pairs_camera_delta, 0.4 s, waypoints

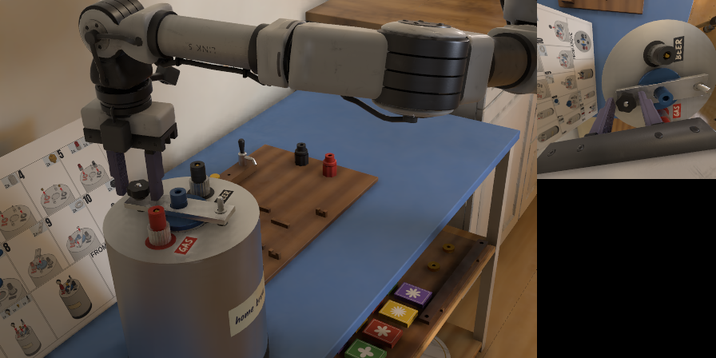R -174 11 946, 4 86 51, 95 13 -29, 41. Base. Camera 776, -5 -86 -51

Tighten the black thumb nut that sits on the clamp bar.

position x=+0 y=+0 z=+0 rotation rx=-1.6 ry=-42.0 rz=-25.0 | base forward=+0 left=+0 turn_left=+0.0
